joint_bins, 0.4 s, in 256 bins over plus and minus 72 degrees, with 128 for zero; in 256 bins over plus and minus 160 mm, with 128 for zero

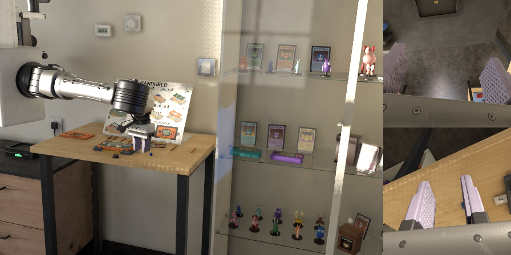R joints 74 89 -92 130 -102 76 40, 327 -419 59, 0 0 -100, -5 100 0, 35. L joints -19 111 23 113 110 -84 30, 413 443 262, 0 0 -100, 0 -100 0, 94. Torso joints 428. Base. Camera -774 -1432 527, 79 56 -25, 58 -81 3

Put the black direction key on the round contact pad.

128 128 128 128 128 128 128 94 128 128 128 128 128 128 128 255 128 114 171 128
